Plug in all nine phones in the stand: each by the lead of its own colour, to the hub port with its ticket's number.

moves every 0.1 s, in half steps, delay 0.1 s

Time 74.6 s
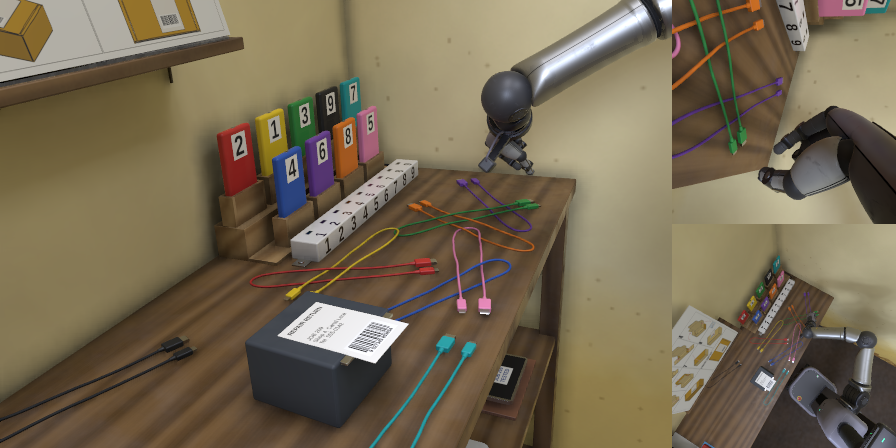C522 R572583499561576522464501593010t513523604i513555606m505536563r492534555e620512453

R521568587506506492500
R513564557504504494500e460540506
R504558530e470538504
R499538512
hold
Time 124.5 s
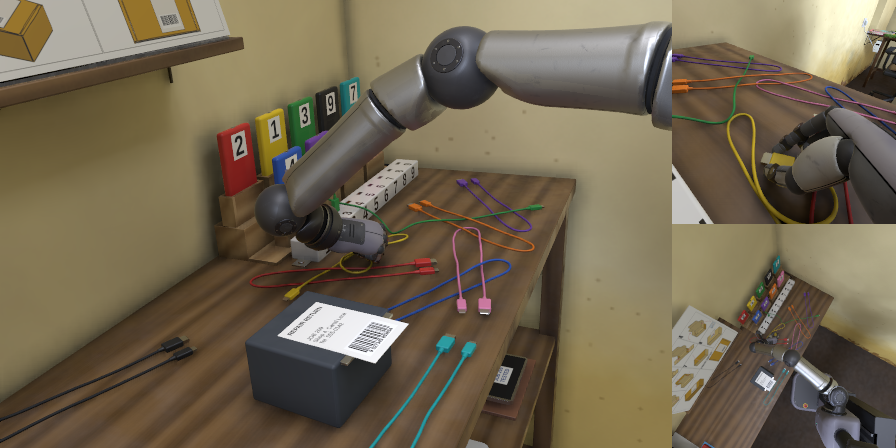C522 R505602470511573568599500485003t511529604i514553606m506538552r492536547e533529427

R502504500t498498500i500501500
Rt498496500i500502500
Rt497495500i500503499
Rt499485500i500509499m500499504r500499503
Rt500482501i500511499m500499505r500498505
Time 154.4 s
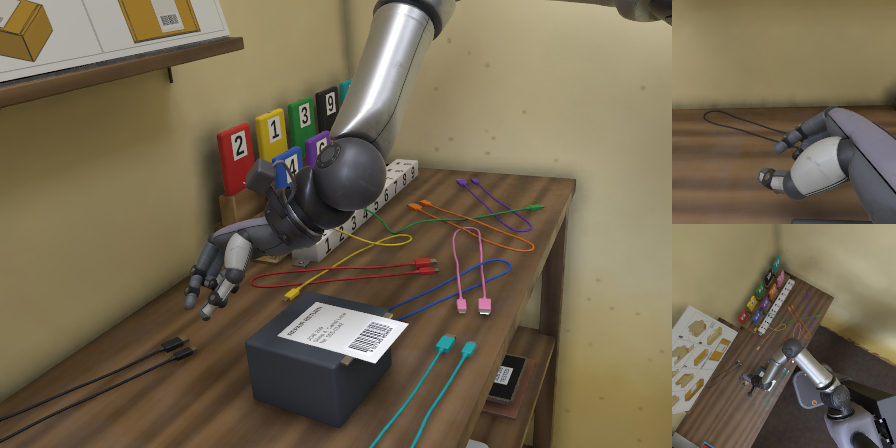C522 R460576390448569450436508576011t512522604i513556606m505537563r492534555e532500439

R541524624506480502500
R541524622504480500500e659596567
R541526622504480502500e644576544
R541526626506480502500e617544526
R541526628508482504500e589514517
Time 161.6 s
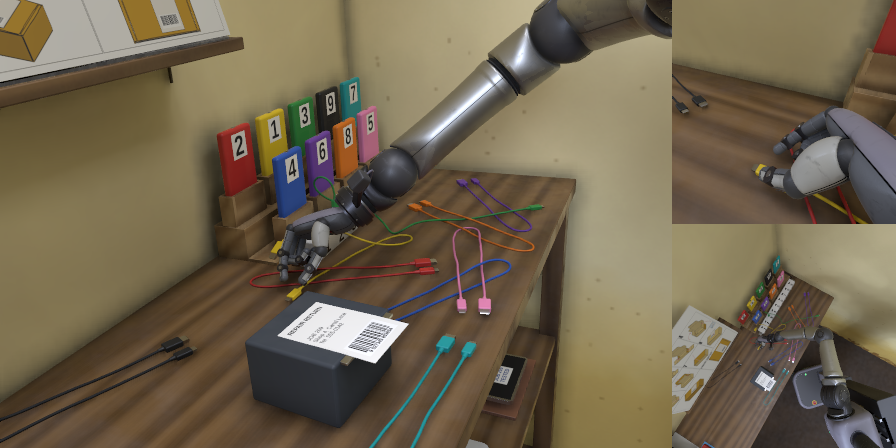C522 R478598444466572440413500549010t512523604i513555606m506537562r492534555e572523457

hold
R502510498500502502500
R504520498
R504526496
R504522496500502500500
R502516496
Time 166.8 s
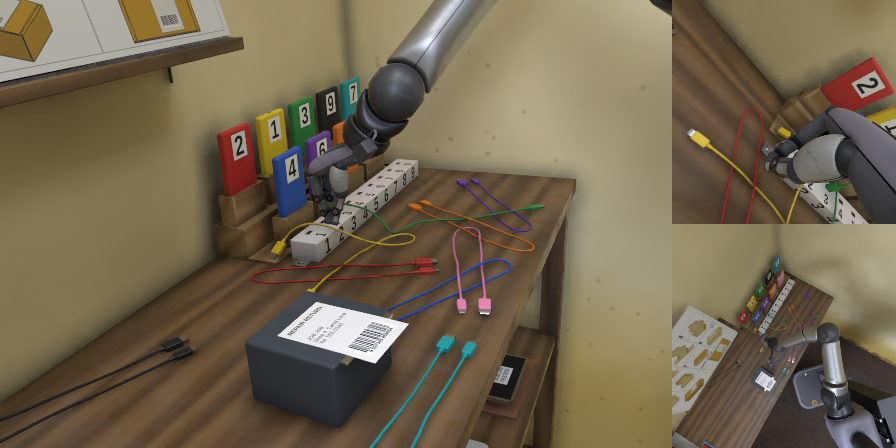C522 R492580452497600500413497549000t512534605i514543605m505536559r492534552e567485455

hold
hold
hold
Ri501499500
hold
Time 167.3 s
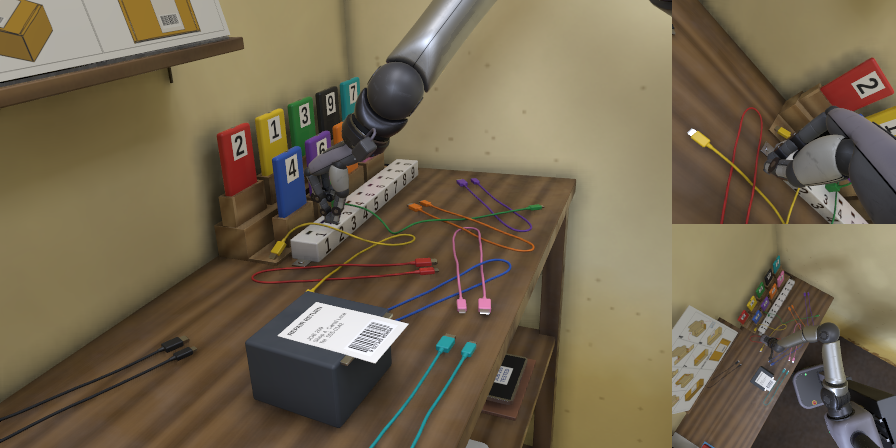C522 R492580452497600500413498549000t512533605i514542605m505536560r492534554e567485455

hold
Rt501506498i501496498m500500499r500500499
Ri500496498m500500498r500501498
hold
Rm500500498
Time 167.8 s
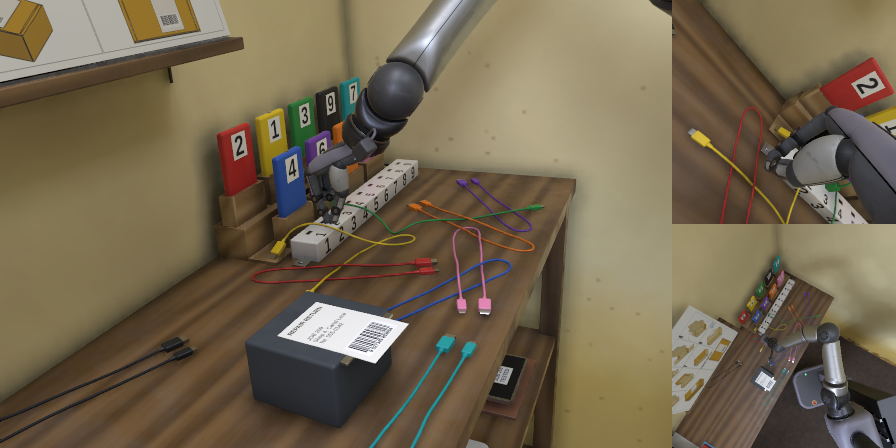C522 R492580452497600500413498549000t512535604i515543605m505536559r492534552e567485455

Rr500500499
Ri501496499
hold
hold
R515482513
R530468532
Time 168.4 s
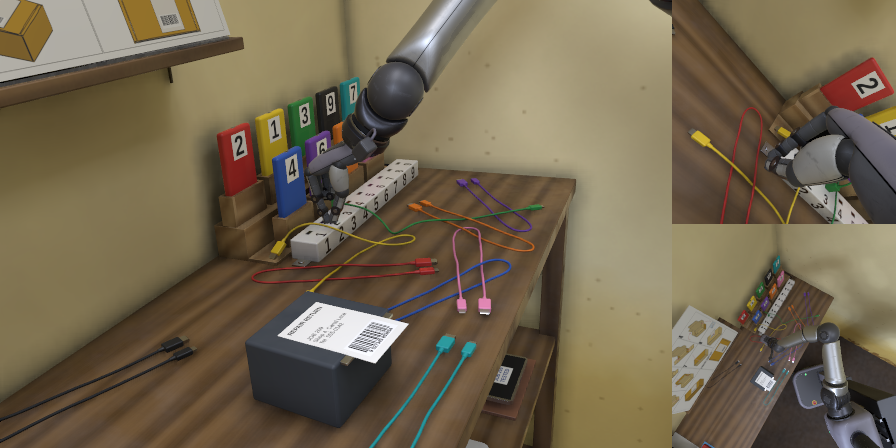C522 R492580452497600500413498549000t512535604i515544606m505536557r492535551e567485455

R555464559
R572472578
R585482591
R591488597
R593492599t500504498
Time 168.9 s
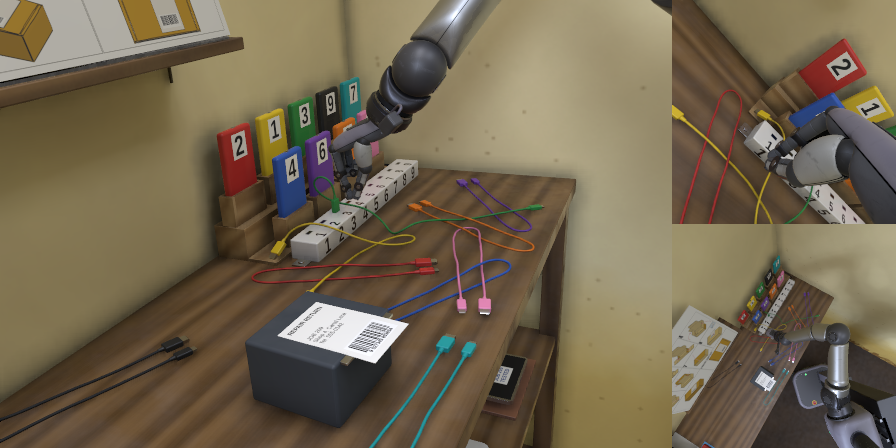C522 R502575464497600500413498549000t512535604i515544606m505536557r492535551e575477453

R593494599
R593494599i500496499
R593494599
R591494597
R587496591
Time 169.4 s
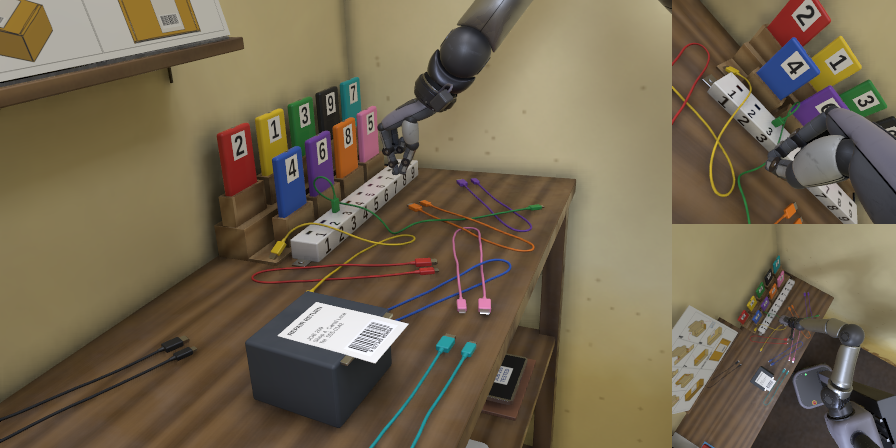C522 R521573484497600499413497549000t512535603i515544606m505536557r492535551e587475452

R578496582
R564496570i501497499
R542496544
R521496521t501504499
R506498504
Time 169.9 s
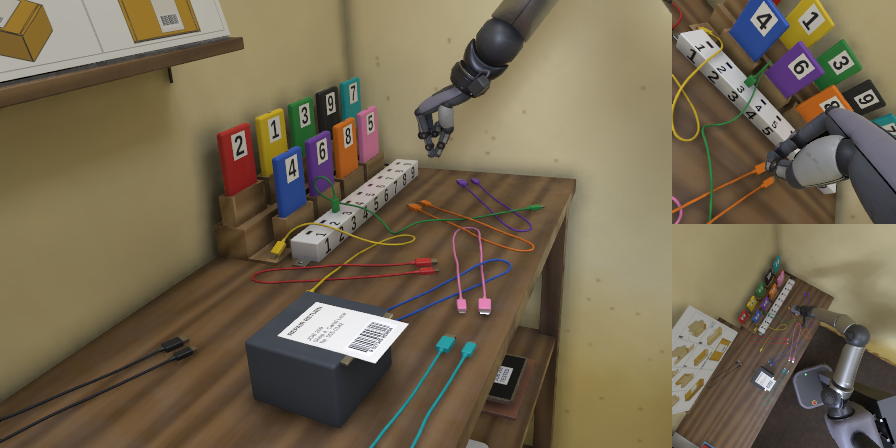C522 R536573501497600499413498549000t512534604i515543605m505536557r492535551e593477452

R500498500
Rt500504498i500499499
hold
hold
R486506469504502498500
R471514438508502494500t500500499i500504501m500500501r500500501
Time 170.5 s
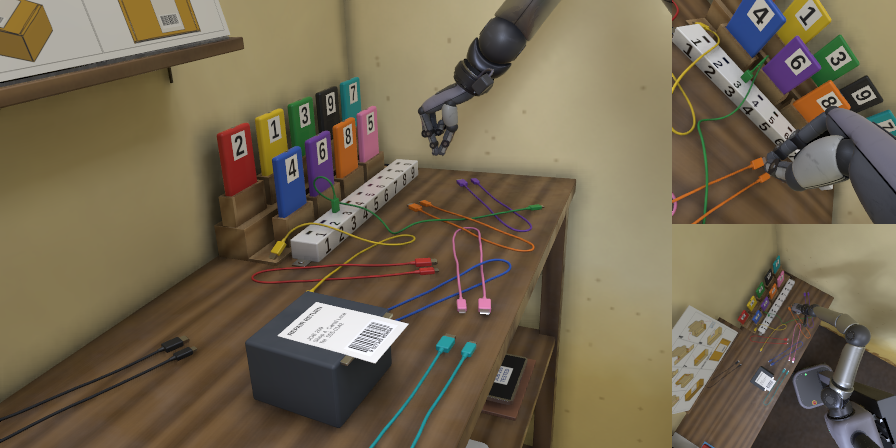C522 R537573502497600500413498549000t512533604i515541605m505536557r492535551e593477452

R443520415515504491500t500492500i499513502m500500503r500499503
R419520409519504487500t500486500i499518501m500500505r500499504
R394518416523506485500i497518501e421502510
R380518423523506483500t500493501i498509499r500500502
R374516431525508483500t500498500i499502499
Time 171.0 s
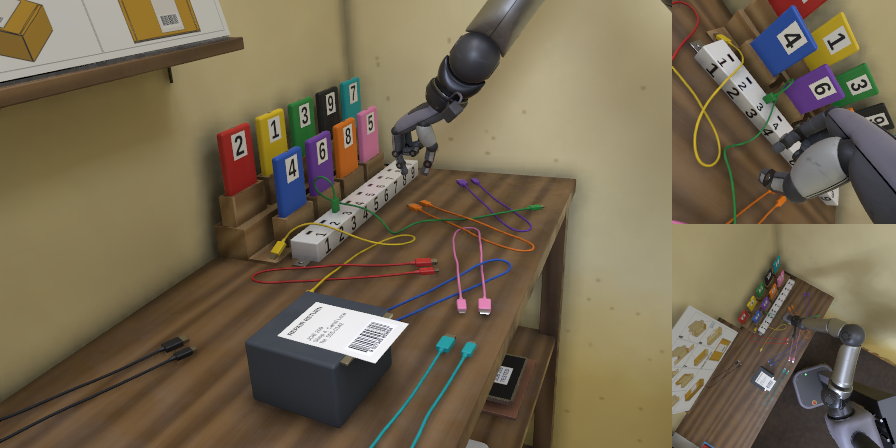C522 R523577487504599511415498552014t512521604i514558607m505536562r492534555e587476452

R371516435525508483500t501501500
R371518437525508483500
R371520443525508481500
R369522449525508481500t500501501
R368526457525508481500
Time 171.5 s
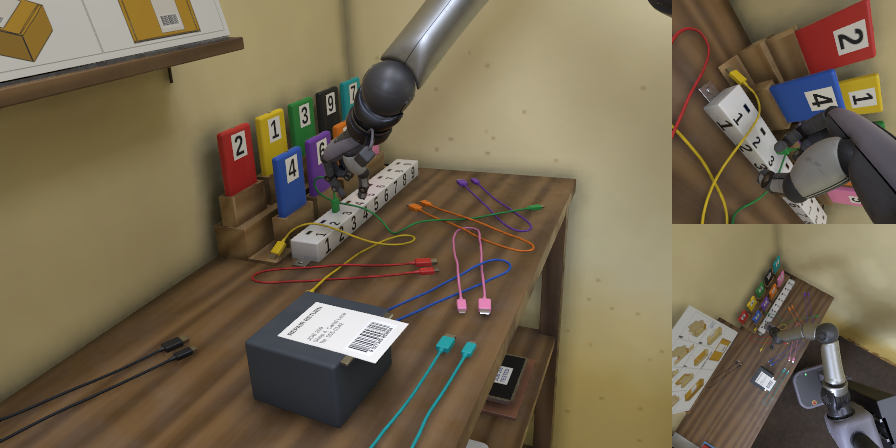C522 R497580475518594528417499556013t512521604i513558606m505536563r492534555e566485454

R370532465523508483500
R375538473521508485500t500501500
R387544482519506487500e411644441
R404546491515504489500e416614429
R436546501
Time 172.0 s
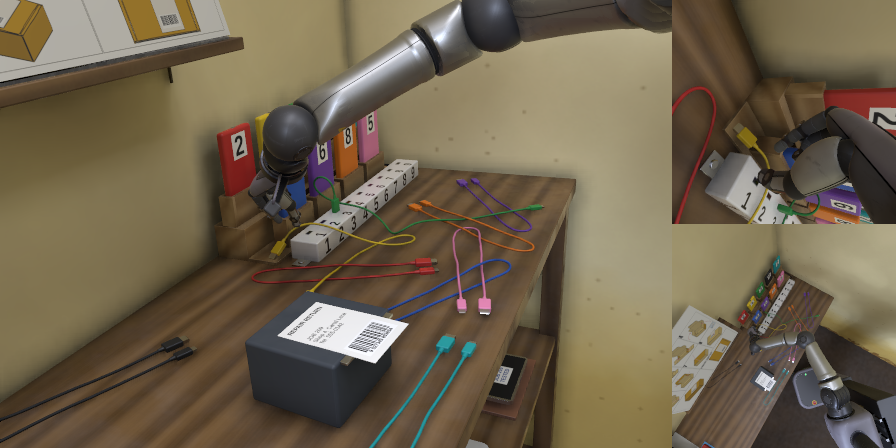C522 R472588470531587539421501561012t512522605i513558606m505536563r492534555e548516450

R467542510508500498500
R491530514
hold
hold
hold
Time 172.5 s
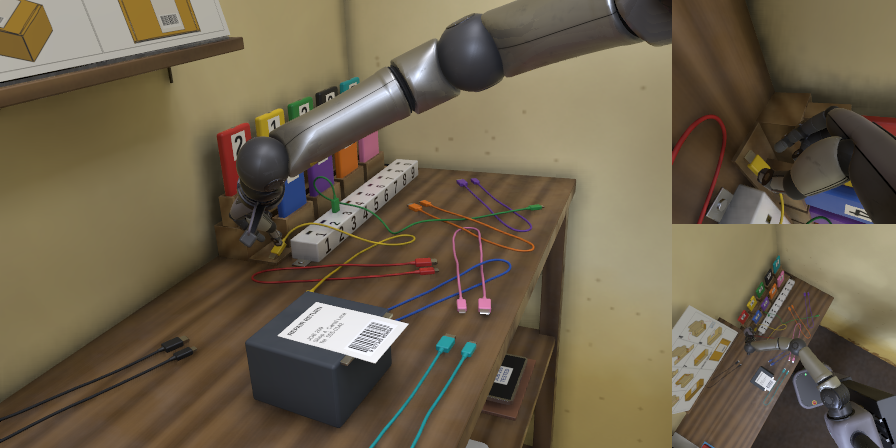C522 R466595471532585542421500561012t512522605i513558606m505536563r492534555e540527442

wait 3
R502498500
hold
hold
R508506506
R513516513
R517522515500498498500
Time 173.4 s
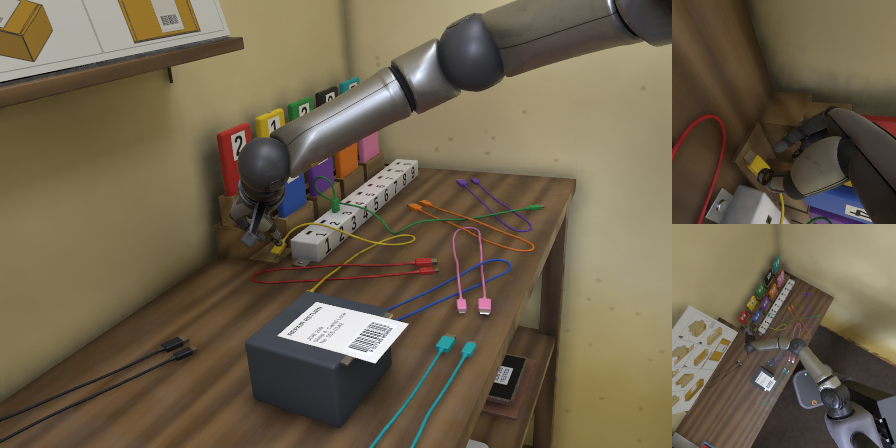C522 R466595472532585542421500561012t512522605i513558606m505536563r492534555e540527442

R515522513
R511518511
R508514506500500500500
hold
R504504502
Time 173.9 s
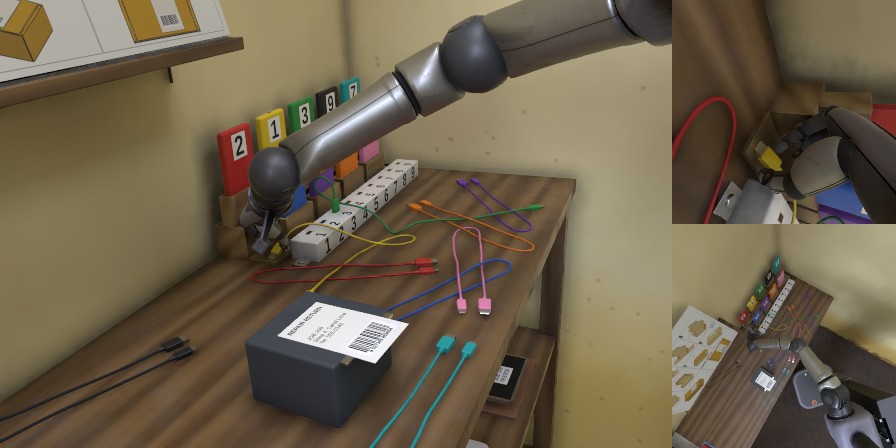C522 R468600474532585542420500560012t513522604i513558606m505536563r492534555e541527443

hold
R502500500t500503500i500496500
Rt499504500i500495500
Ri500495500
Rt499504500i500495500
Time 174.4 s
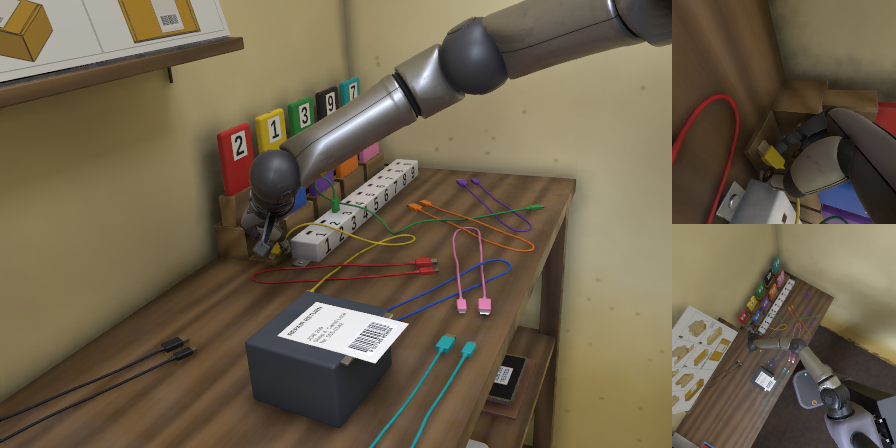C522 R469600475533585542420500561008t513525604i513555606m505536563r492534555e541528442

Rt500504500i500494500
Rt500503499i500495498
Rt501507497i501491496m500500498r500500498
Rt502513496i503487495m500500497
Rt502513496i502488496r500500497
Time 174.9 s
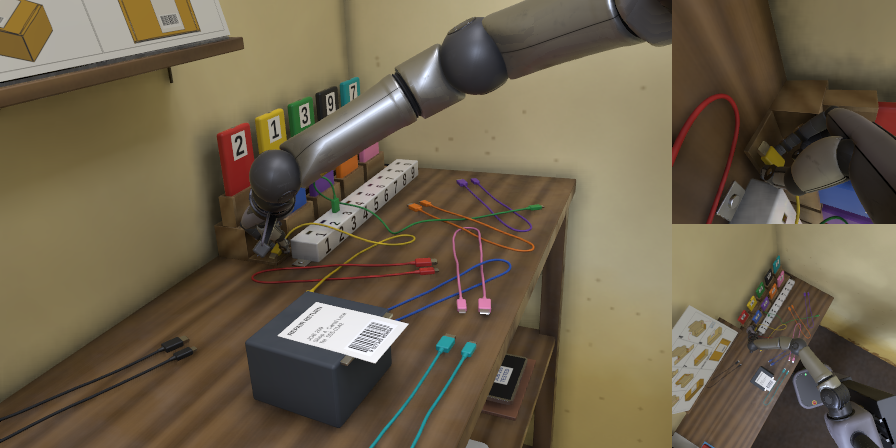C522 R469600475533585542420500561005t512526604i513551605m505536562r492534555e541528442

Rm500500497
Rm500500497r500500498
Rr500500498
R502496498m500500497r500500498
R500490496
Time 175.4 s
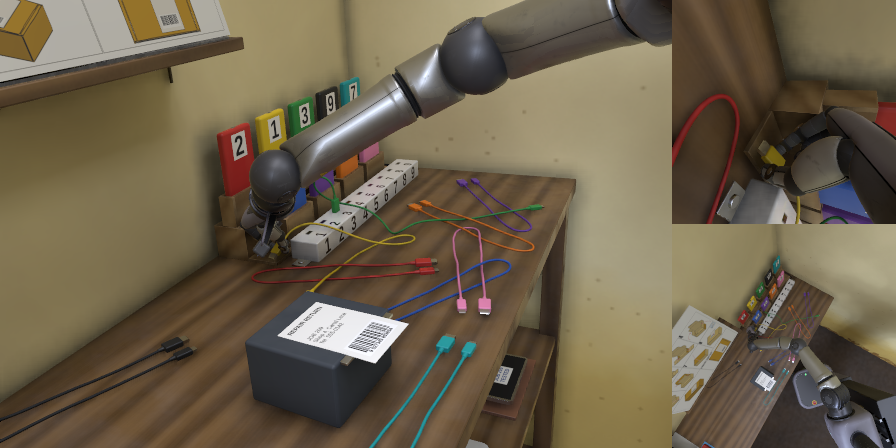C522 R469600475533585542420500561004t513527604i513551605m505537558r492534552e541528442

R498482494m500500497r500500498
R495468490
R493460488
R493466490t501512496m500501498r500501498
hold
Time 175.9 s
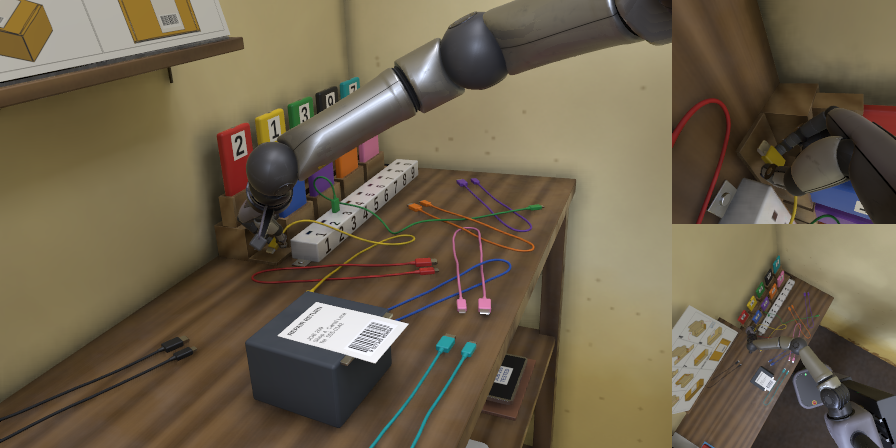C522 R468597474532585542420500560004t513527604i513551605m505537554r492534549e541526443

hold
hold
Rr499501499
hold
R500484492500498500500t502516494i503483493r500501500
R497460484500492502500t502517494i503482493
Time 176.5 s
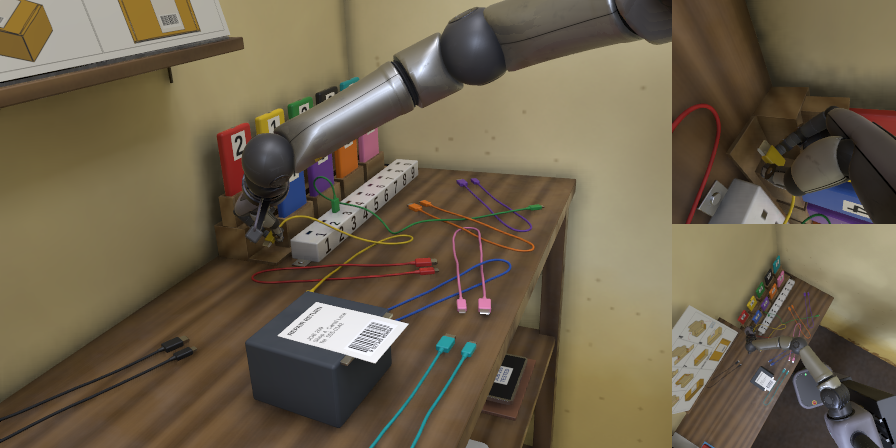C522 R467594473533585542420500561004t513528604i513551605m505538553r491536547e541525444

R497444480498482502500
R497440480498470504500
R503450484496462504500
R507460484496456504500
R513470483496454504500
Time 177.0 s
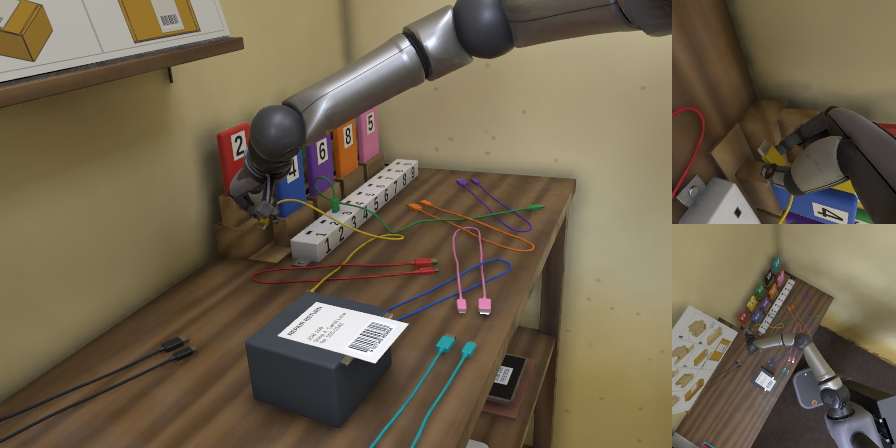C522 R466585470523586546411499546004t513528604i513550605m505538553r492536547e545518448

R515476479496454504500
R519484477496454504500
R521488475494454502500
R523492473494454502500
R526492471494454502500
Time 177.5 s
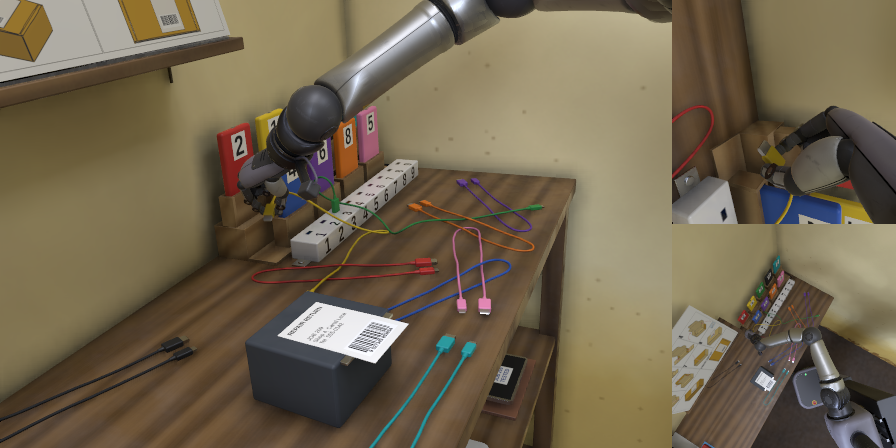C522 R469581466506588548401498515004t513528604i513550605m505538553r492536547e554507454

R528494469494454502500e532450508
R532496468494454502500e526448503
R534496468494454502500e524450501
R538498466494454502500e526458501
R542500466494454500500e532468504
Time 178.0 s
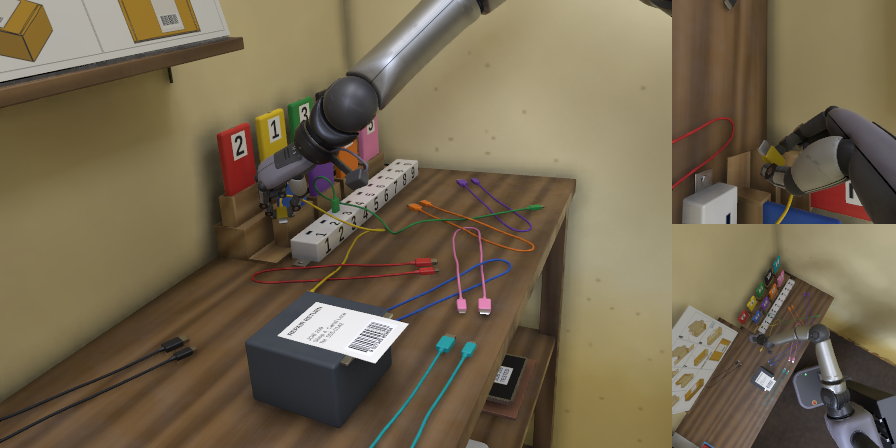C522 R474580460489589544402497483004t513528604i513550605m505538553r492536547e560497455

R546502464494454500500e532474504
R550504465494454500500
R554508465494454500500
R558512465494454498500
R560516465494454498500
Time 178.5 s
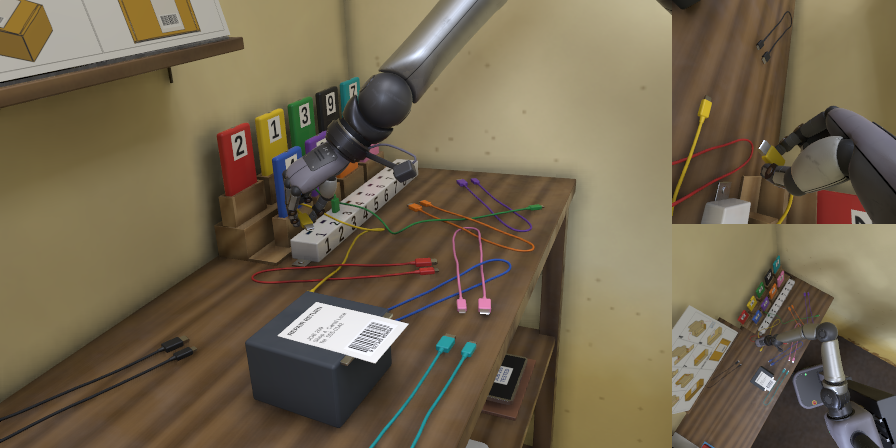C522 R483581453476591535413495452004t513528604i513550605m505538553r492536547e567491456

R564520467494454498500
R566526468494454498500
R568532470494454498500
R568538472494454496500
R567546478496456496500
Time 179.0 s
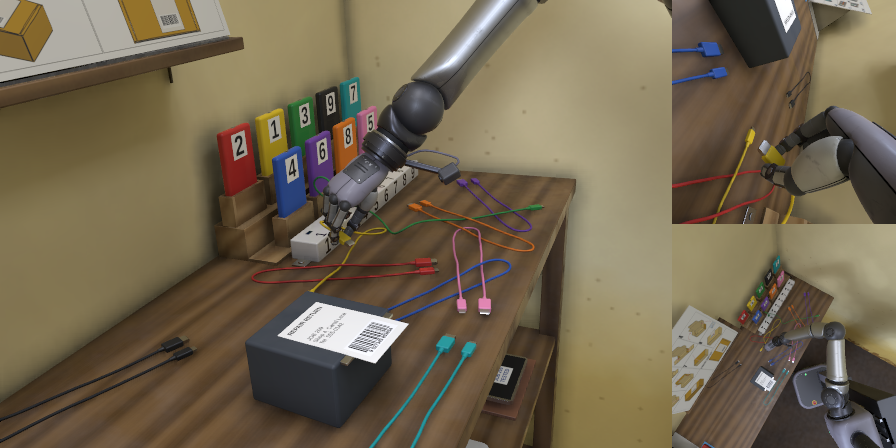C522 R496586446468592522433494426004t513528604i513550605m505538553r492536547e576493458

R563554481496458496500
R551558485496466498500
R533560490
R514552495t501518493
R504540496e482526501
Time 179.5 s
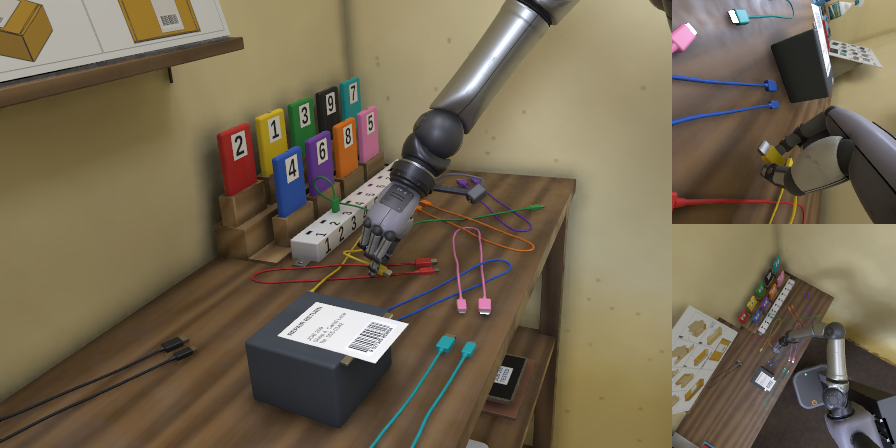C522 R507598443466593511452493413004t513528604i513550605m505538553r492536547e578499459

R500526496
R500518496
Rt501509497i502491497
R500506500t501500500i500499500
Rt501498500i500501500
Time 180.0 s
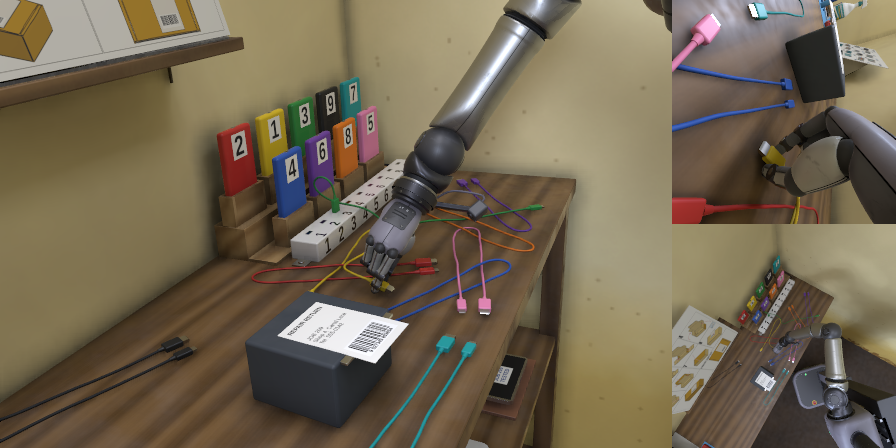C522 R507603442466593511452493412004t511528604i513551606m505538553r492536547e576503459

Rt500497500i499502499
Rt501495500i500503499
Rt501493501i500504500m500500502r500499502
Rt501492501i500504500m500497504r500499504
Rt502491502i500502500m500498506r500499504
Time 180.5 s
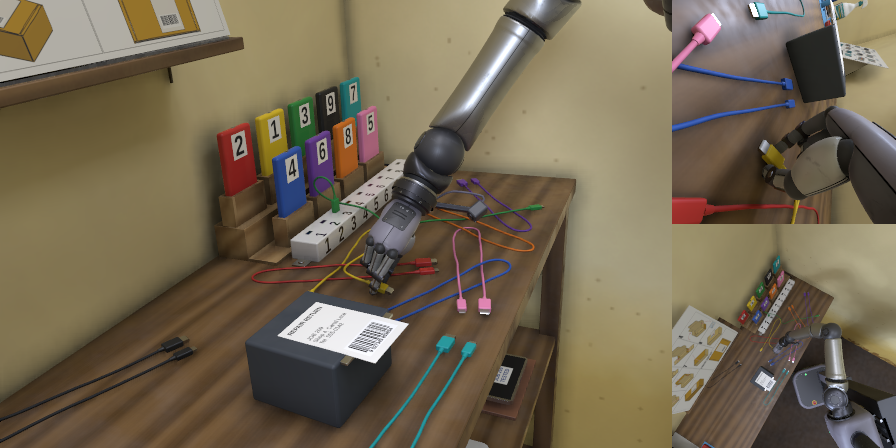C522 R507603443466593511452493412008t511526603i513557605m505538554r492535548e576504459

Rt502491502m500499506r500499505
Rt503491502m500501505r500499504
R502498500t503491502m500500502r500499503
R504492500m500500502r500500502
R508478498t504492501m500501502
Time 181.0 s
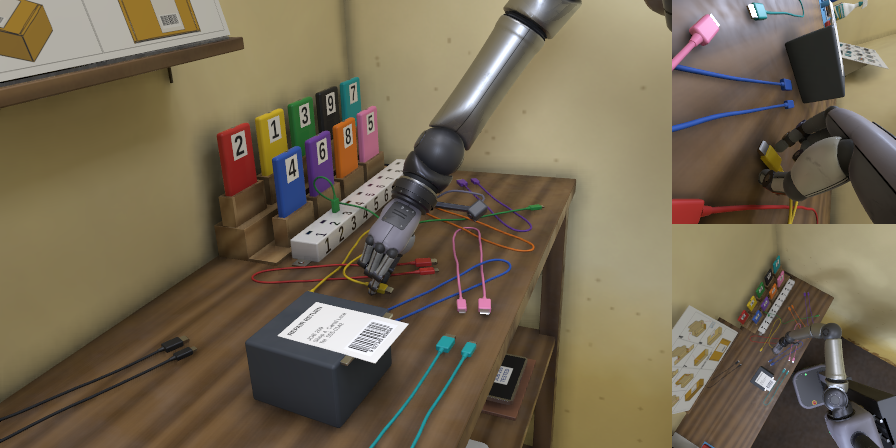C522 R507602442466593511452493412014t511521605i513558605m505536561r492534554e576503459

R510462497m500501501
R512444493t500502500m500501501
R512430493t499506499
R508436494t498506499
R504458496
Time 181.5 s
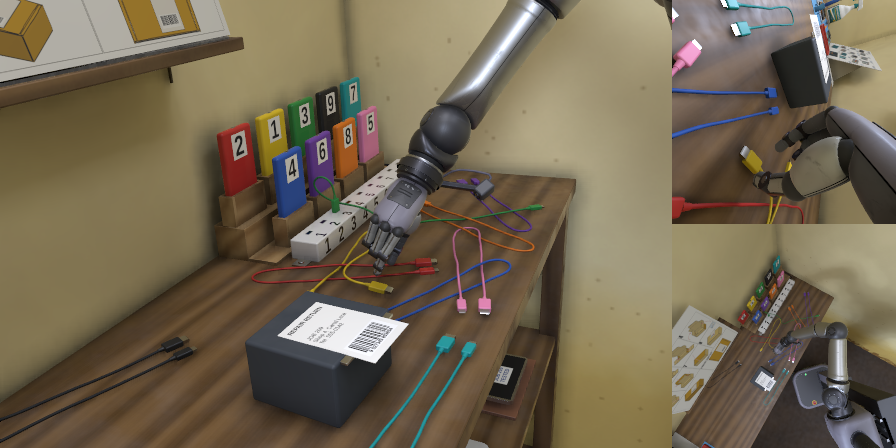C522 R510593442466593511452493412016t514518605i513558605m505537562r492534555e580497459

Rt499502500
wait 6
R498500498
hold
hold
hold
